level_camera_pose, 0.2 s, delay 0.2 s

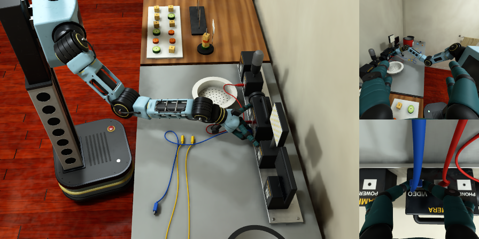R 265 1052 828, 86 51 1, -2 1 100, 14, tips 18 -19 131, 19 11 129, -19 94 114, -19 -92 115. L -127 742 1396, 11 22 -97, -99 -11 -13, 112, tips 19 66 131, 19 -66 131, -19 -66 131, -19 66 131. Base. Camera 1981, 0 77 64, 100 0 0
R566763457586551501498501600014t500500500i500500500m500500500r500500500 L468685599511522403401489487112t500500500i500500500m500500500r500500500 B500500500

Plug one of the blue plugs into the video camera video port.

R566763457586551501498501600038t500484499i500508497m500500499r500501500 L468686599
